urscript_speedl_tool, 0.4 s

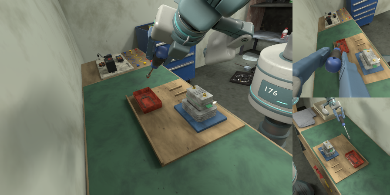R 28 151 391, -28 64 71, 89 44 -6, 32. Base. Camera 1317, -9 57 82, 99 16 0

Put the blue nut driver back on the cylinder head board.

speedl(in_tool([-0.177, 0.066, 0.120, 0.11, 0.23, -0.91]), a=5)
rq_move(208)
set_base([0.000, 0.000, 0.000])
